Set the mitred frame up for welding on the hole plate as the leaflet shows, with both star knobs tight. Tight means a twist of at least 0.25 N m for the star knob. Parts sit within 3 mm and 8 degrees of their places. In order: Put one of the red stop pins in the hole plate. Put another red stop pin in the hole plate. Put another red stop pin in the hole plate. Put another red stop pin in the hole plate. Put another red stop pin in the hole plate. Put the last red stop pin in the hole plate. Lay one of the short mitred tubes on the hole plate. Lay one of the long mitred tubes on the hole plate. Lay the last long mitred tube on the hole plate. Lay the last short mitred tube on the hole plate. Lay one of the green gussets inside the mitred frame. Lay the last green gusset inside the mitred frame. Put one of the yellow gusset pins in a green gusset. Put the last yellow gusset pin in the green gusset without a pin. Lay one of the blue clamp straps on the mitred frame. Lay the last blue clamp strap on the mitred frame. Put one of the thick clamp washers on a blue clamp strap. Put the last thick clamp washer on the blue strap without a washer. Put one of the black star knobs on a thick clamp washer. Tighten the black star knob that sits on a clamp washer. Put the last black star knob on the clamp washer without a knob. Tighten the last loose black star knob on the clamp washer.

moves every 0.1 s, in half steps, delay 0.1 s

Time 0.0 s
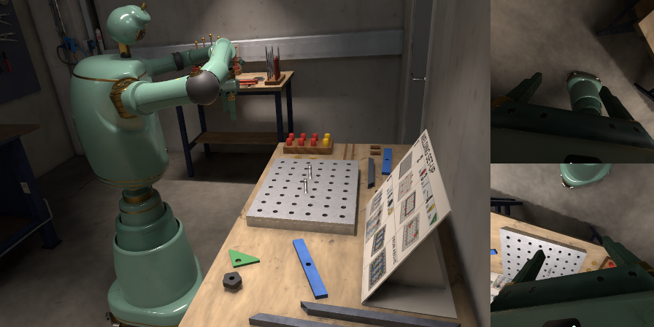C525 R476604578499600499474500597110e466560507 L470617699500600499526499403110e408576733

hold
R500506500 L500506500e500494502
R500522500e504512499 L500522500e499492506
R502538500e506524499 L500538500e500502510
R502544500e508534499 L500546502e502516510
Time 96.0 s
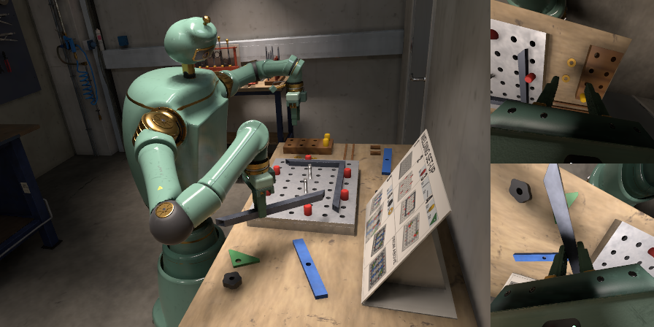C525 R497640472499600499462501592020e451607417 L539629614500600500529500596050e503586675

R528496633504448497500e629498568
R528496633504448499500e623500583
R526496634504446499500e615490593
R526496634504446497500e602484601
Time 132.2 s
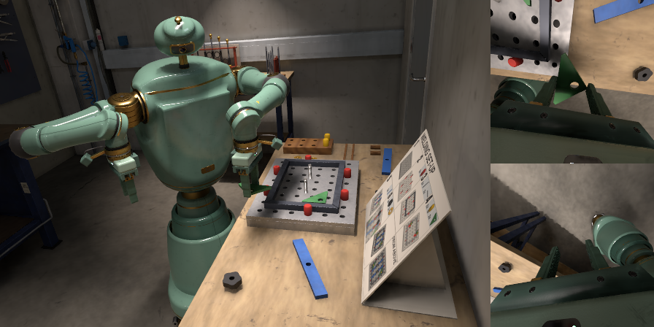C525 R406629488500600500443500582050e335585504 L492634490500600500463500407056e518577558

L503472506500504500500
L509454515500512500500
L526456548500542500500
L546476584502572500500
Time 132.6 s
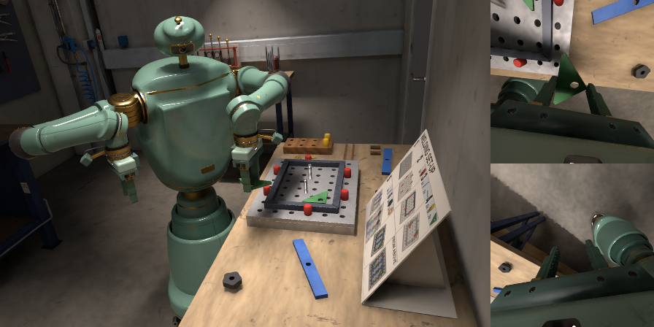C525 R406629488500600500443500582050e335585504 L494627493500600500456500410056e524573561

L560500604502590502500
L561520612504596501500
L559530610504596499500
L559532610504598499500
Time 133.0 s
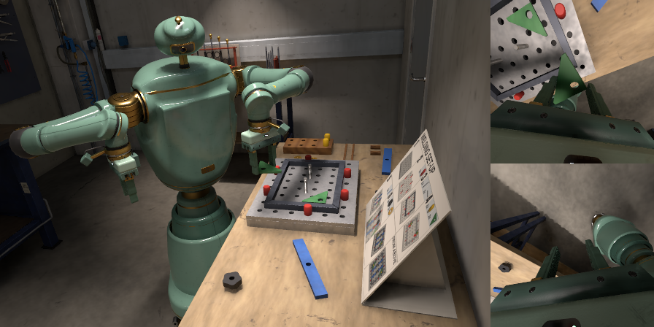C525 R406629488500600500443500582050e335585504 L506629514500600499410499456056e547580578

L561532612502598500500e573564597
L563532611502598502500
L563534609504596499500
L558534608504596499500
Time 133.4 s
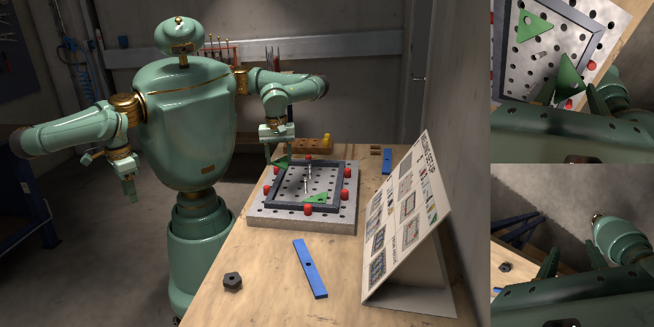C525 R406629488500600500443500582050e335585504 L519636537499600499404500527056e560592600

L558538608502596500500
L555542600502590500500e516552621
L541550576502568500500e502550595
L524552549502542500500
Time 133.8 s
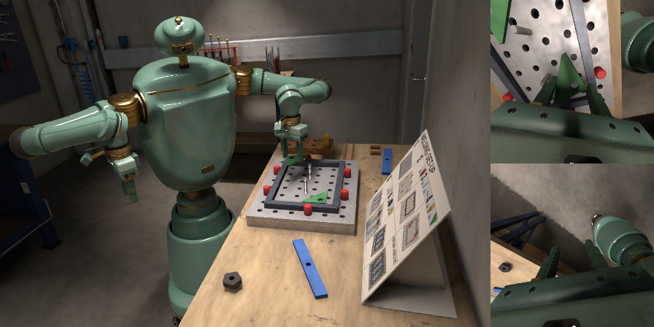C525 R406629488500600500443500582050e335585504 L530643557500600499436500577056e564601620

L512542522502520500500
L503524508
L500510502
hold
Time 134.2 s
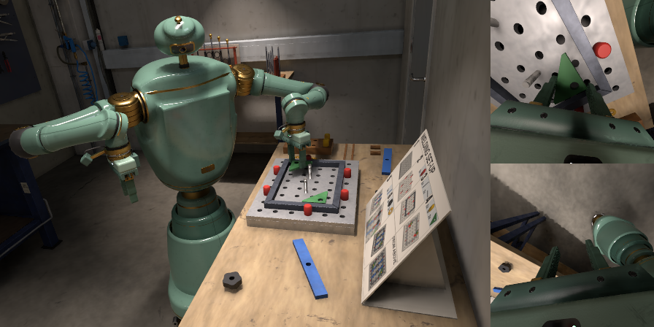C525 R406629488500600500443500582050e335585504 L534652563500600500453499588056e563607628

hold
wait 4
L502498502
L505500503498498500500
L505502503
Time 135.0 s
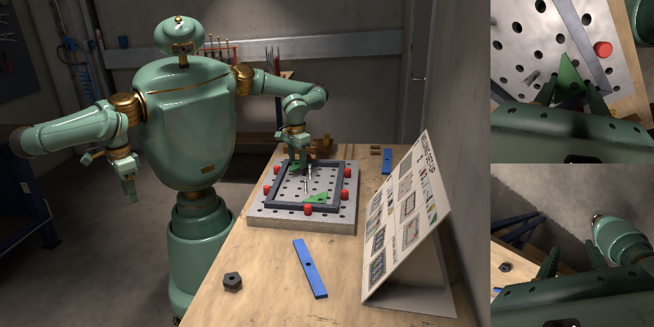C525 R406629488500600500443500582050e335585504 L534652564500600500452500588056e563607628

L502506502
L500508500
L500508500
L500508500
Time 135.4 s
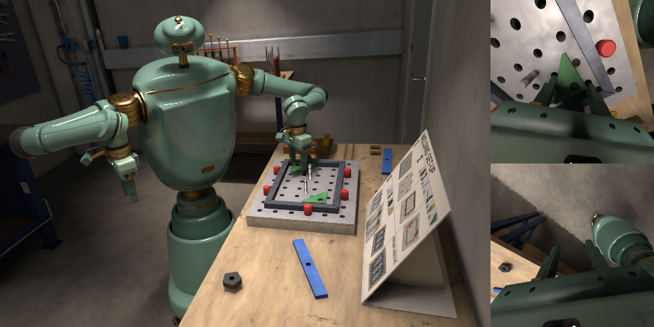C525 R406629488500600500443500582050e335585504 L535654564499600500452500588056e563608630

L500508500
L498508500
L498508500
L498510500
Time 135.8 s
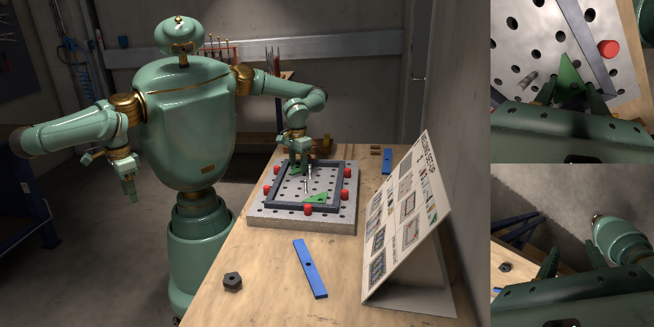C525 R406629488500600500443500582050e335585504 L535656564500600500452500588056e563609630

L500508502
L500506502
hold
hold
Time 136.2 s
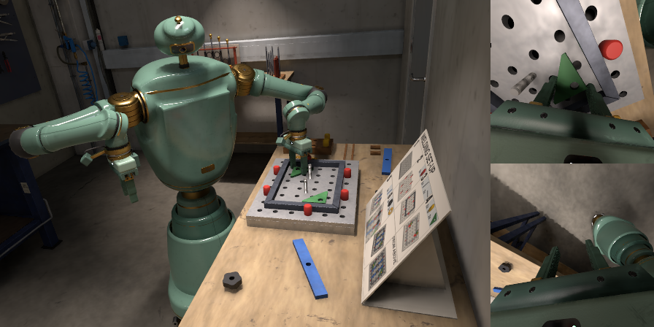C525 R406629488500600500443500582050e335585504 L535658564500600500452500588056e562610630

hold
hold
L500500500500500500515
L500500500500500500506
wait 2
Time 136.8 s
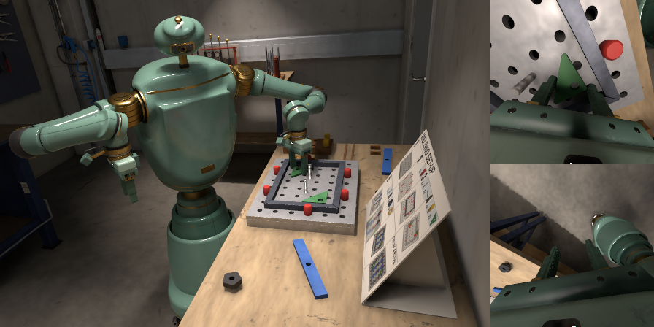C525 R406629488500600500443500582050e335585504 L535658564500600499452500588062e562611630

L501484504
L504458510
L518442534
L540440570
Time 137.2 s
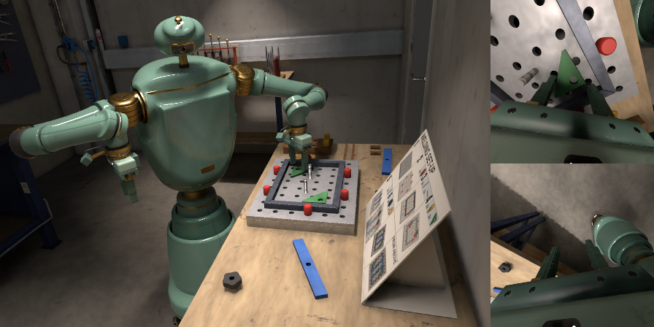C525 R406629488500600500443500582050e335585504 L536651567500600499452501588062e564605633

L559450600502500500482
L565464613
L569474620
L569482620
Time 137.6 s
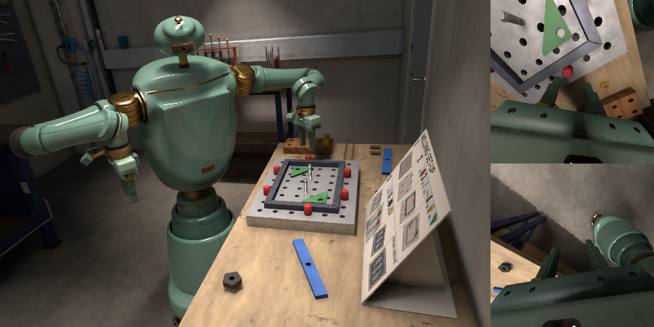C525 R406629488500600500443500582050e335585504 L550643589500600499452500588044e560591661

L571488622
L571494622
L562504605500498500500e434436568
L548518583e452464542
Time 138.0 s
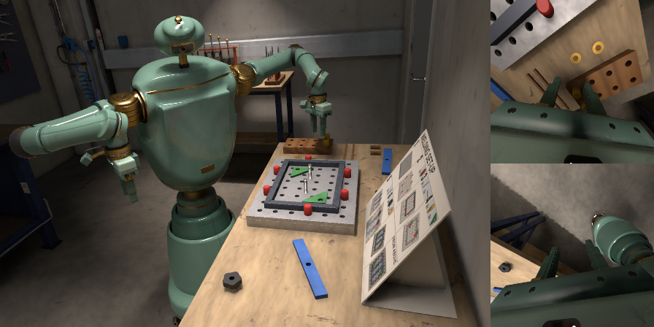C525 R406629488500600500443500582050e335585504 L563641612500600500452500588044e549575679

L531526554e473486523
L512526524e491500510
L501516506
L500506500
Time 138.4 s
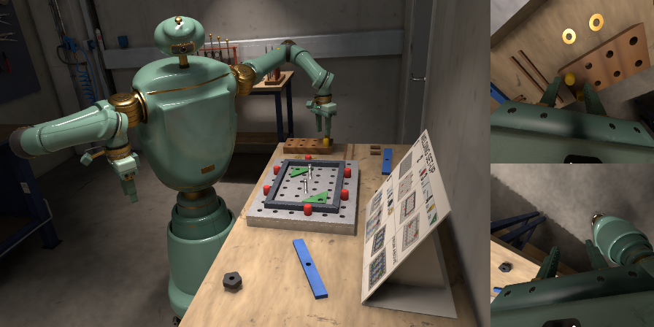C525 R406629488500600500443500582050e335585504 L568646621500600499451500587044e542570686

hold
hold
L498500500
hold
hold
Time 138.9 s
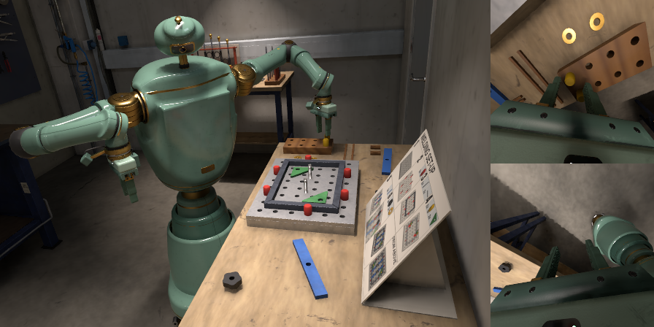C525 R406629488500600500443500582050e335585504 L568647621500600500451500587044e542571685

hold
L508504501
L513512504
L511532502
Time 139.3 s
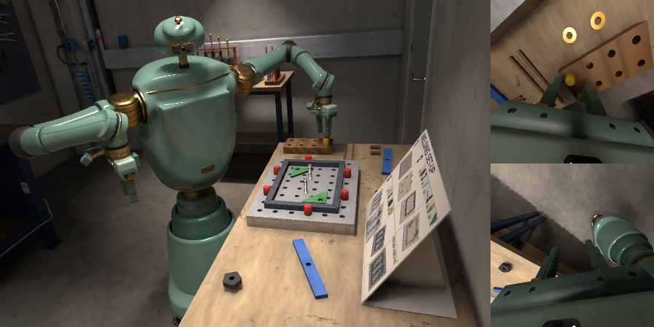C525 R406629488500600500443500582050e335585504 L569648621500600500451500587044e542571685

L506546501
L502540502
L500524502
hold
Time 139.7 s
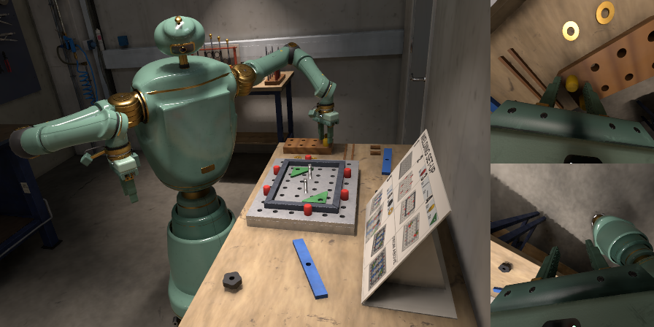C525 R406629488500600500443500582050e335585504 L571656622500600500451500587044e545573683

L500502500
L500500500
L500500500500500500470
hold
hold
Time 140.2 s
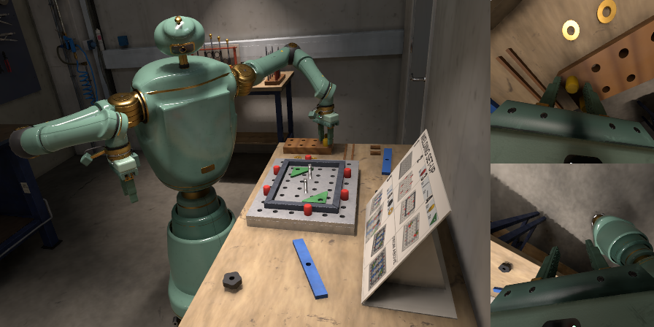C525 R406629488500600500443500582050e335585504 L571657622500600500451500587029e545573683

hold
hold
hold
L498474500
L500446498
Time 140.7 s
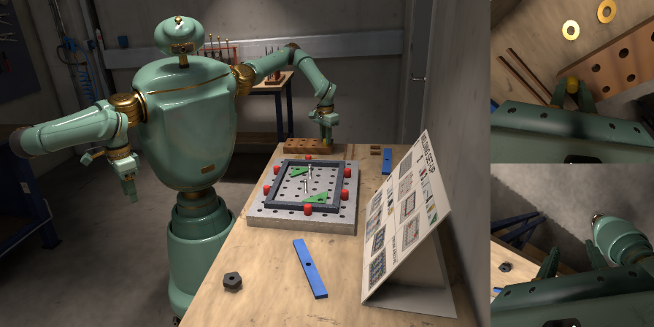C525 R406629488500600500443500582050e335585504 L571656622500600500451500587023e545573683

L498416488
L493406469
L485432434
L477468398
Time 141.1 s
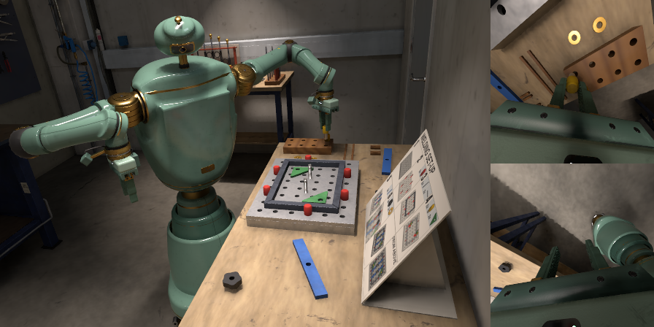C525 R405629488500600500443500582050e335585504 L569638615500600500451500587023e546572682

L474490379
L473498377
L469500375e559596379
L469500375e545574369
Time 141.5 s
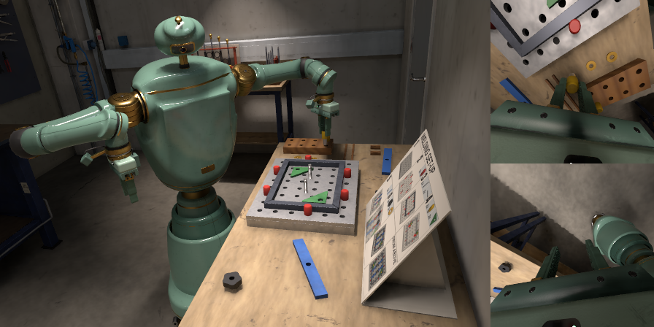C525 R406629488500600500443500582050e335585504 L564637592499600500451500587023e558586667

L471498373
L472500377
L470500379
L470500379
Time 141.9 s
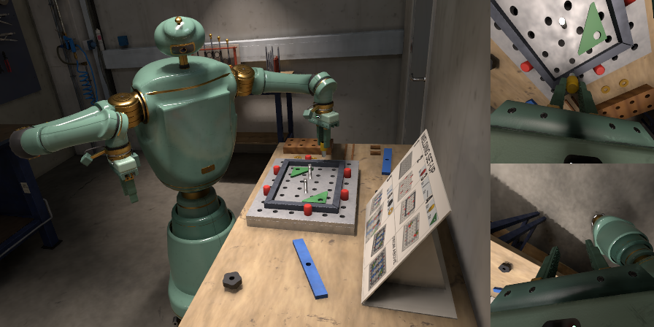C525 R406629488500600500443500582050e336585504 L558637565499600500451499587023e565599638

L472500377498502498500
L472500377
L472500377
L472500381e452508384
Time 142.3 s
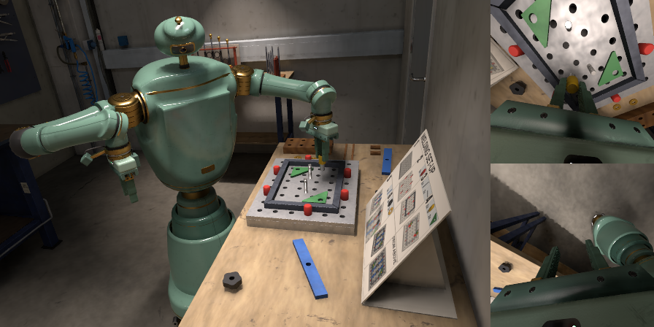C525 R406629488500600500443500582050e336585504 L551638535499600501452499588023e560601603

L472502381
L473504387498498498500
L479514410
L488524441
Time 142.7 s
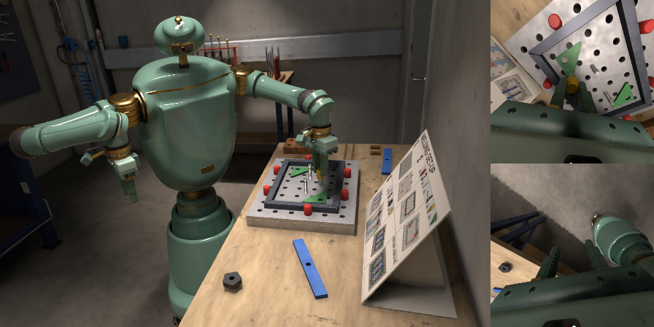C525 R406629488500600500443500582050e335585504 L545638513499600501451499587023e550601585

L496526474
L501522494
L502512502
hold
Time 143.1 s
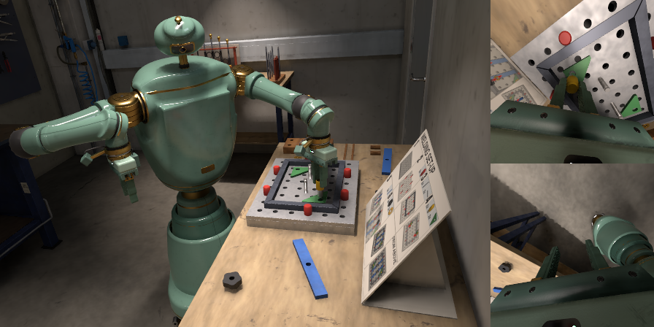C525 R406629488500600500443500582050e335585504 L544644508500600500451500587023e544603578

hold
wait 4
L500502502
L500506502
L500508502
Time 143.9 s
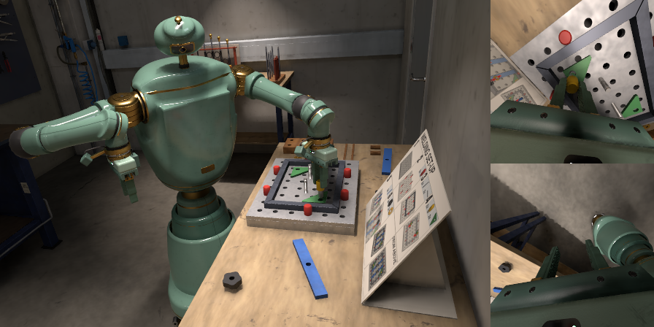C525 R406629488500600500443500582050e335585504 L545644508500600500451500587023e544604578

L498508502
L498508502
L500508502
L500506500
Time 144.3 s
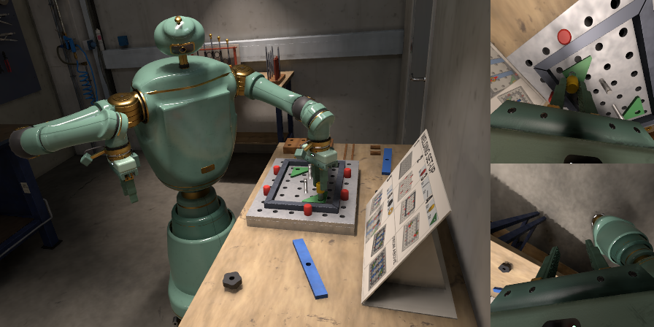C525 R406629488500600500443500582050e335585504 L545646508500600500451500587023e544605579

L501502496
L505500493
L507498491
L505498491
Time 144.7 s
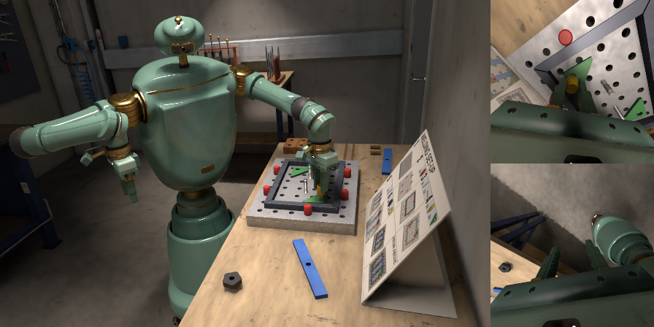C525 R406629488500600500443500582050e335585504 L545647507500600500451500587023e543605578

L505496491
L505496491
L505498491
L505498491
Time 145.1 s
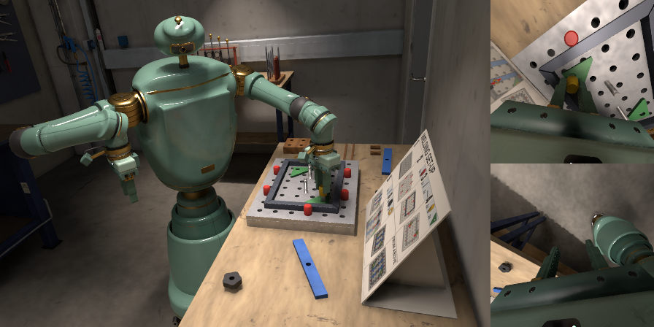C525 R406629488500600500443500582050e335585504 L546647505500600500451500587023e541604576

L505498491
L505498491
L505498491
L505498491
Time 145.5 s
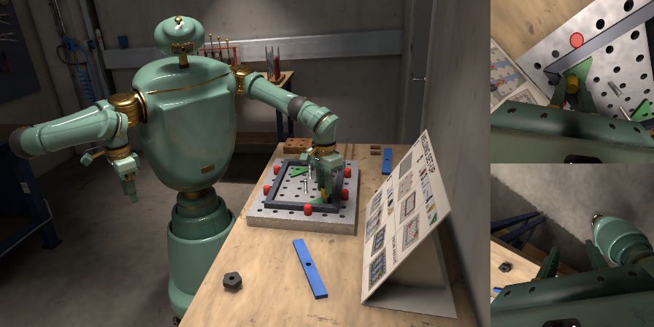C525 R406629488500600500443500582050e335585504 L547647503500600500451500587023e540603574

L505498491
L503498491
hold
hold
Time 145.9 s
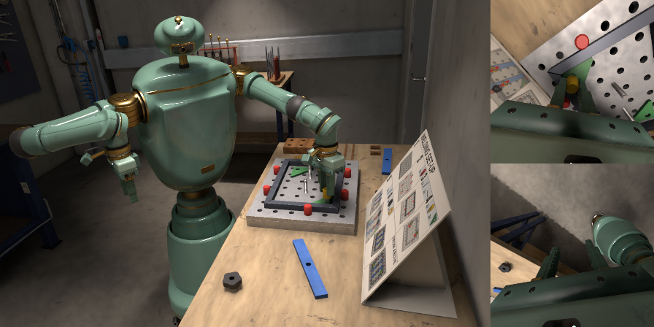C525 R406629488500600500443500582050e335585504 L548647501500600500451500587023e538602572

hold
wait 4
L498498502
L497498505
hold
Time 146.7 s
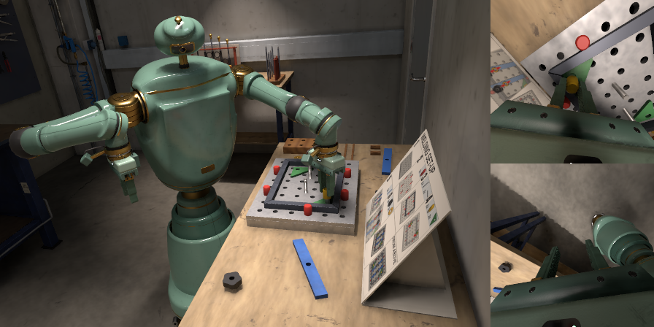C525 R406629488500600500443500582050e335585504 L548647501500600500451500587023e538602572

L498504502
L498508500
L498508500
L500508502
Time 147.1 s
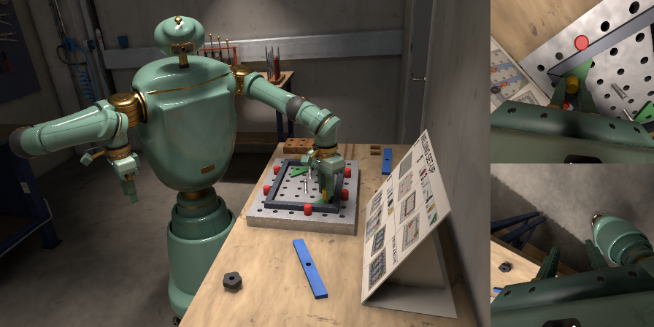C525 R406629488500600500443500582050e335585504 L548649501500600500451500587023e538603572

L500510502
L500510502
L498508502
L498510502
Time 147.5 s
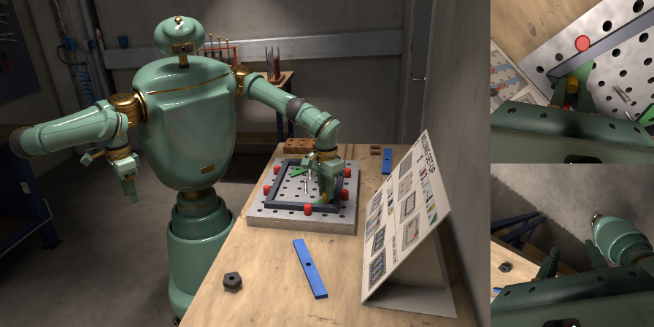C525 R406629488500600500443500582050e335585504 L548651501500600500451500587023e537604572

L498510502
L498508502
hold
hold
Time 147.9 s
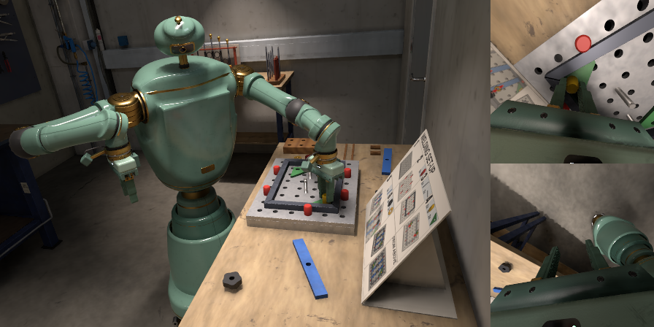C525 R406629488500600500443500582050e335585504 L548653501500600500451500587023e537605572

hold
L498498502500500500514
L498498502500500500511
hold
hold
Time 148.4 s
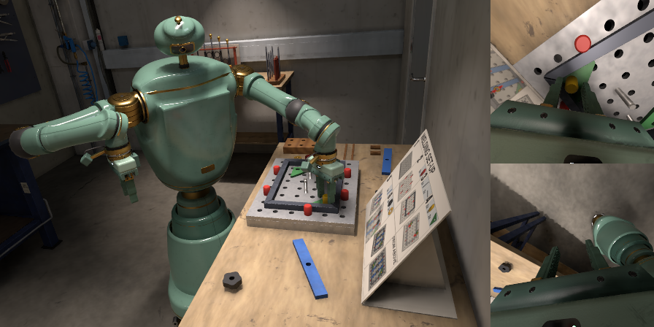C525 R406629488500600500443500582050e335585504 L548653501500600499451501587034e537605573

L500490502
L501466506
L505452528
L514460573
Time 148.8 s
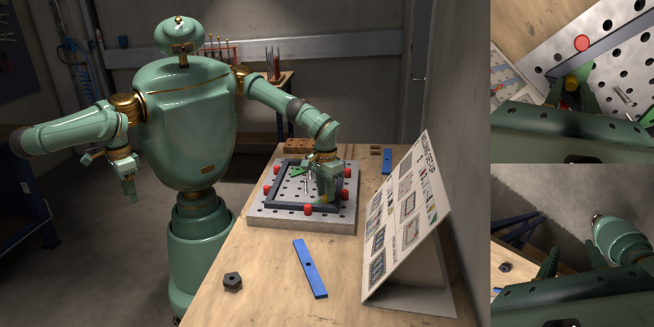C525 R406629488500600500443500582050e335585504 L548650502500600500451500587034e538604573

L521478612502500502510
L524490632
L522496632
L522498632
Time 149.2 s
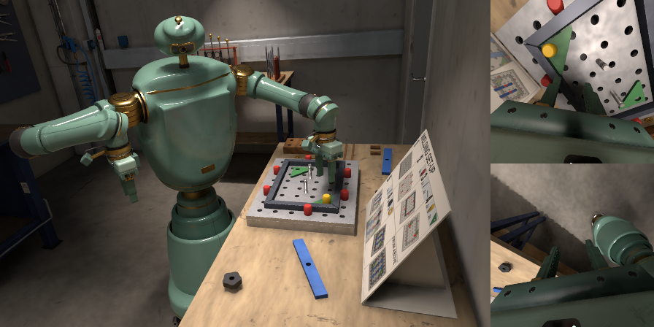C525 R406629488500600500443500582050e335585504 L552644522501600499451501587044e553606592

L522498634
L524498634
L524498634
L523498636e508484636
